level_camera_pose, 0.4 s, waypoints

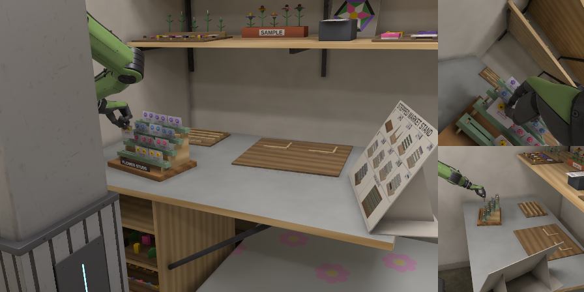R -363 401 1554, 36 91 21, 51 -37 78, 0, tips 21 48 120, 21 59 125, 6 34 78, -10 33 67. Base. Camera 559, -1 30 95, 100 3 0
R409600638536591521551463578000t500500500i500500500m500500500r500500500 B500500500

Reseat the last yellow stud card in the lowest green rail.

R409600639536591522549462578000t500505498i500494498
